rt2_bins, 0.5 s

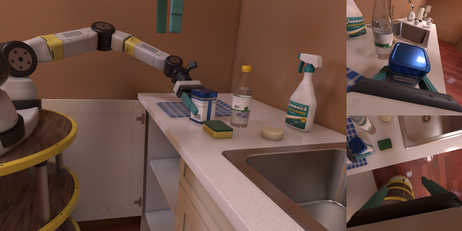R 516 -240 1220, 0 0 -100, 0 -100 0, 110. L 734 -19 955, 23 -83 -50, -96 -27 0, 73. Camera 343 -854 1191, 30 91 -28, 95 -29 6

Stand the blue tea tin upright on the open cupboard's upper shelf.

0 128 128 128 128 128 128 0 128 128 153 128 128 128 108
